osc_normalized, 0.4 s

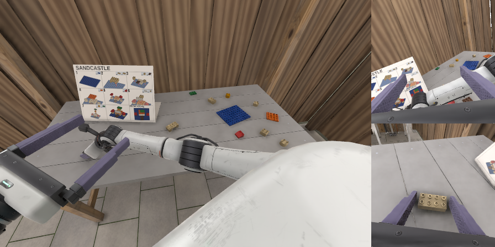R 683 122 22, 60 47 -64, 62 -79 -1, 77. L 425 7 315, 54 -83 -14, -84 -53 -14, 128. Base. Camera 137 -45 560, 58 -39 -72, -55 -83 0

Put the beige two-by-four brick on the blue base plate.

[0.000, 0.002, 0.000, 0.000, 0.000, 0.000, 0.42, 0.000, 0.000, 0.000, 0.000, 0.000, 0.000, -1.00, 0.000, 0.000, 0.000]
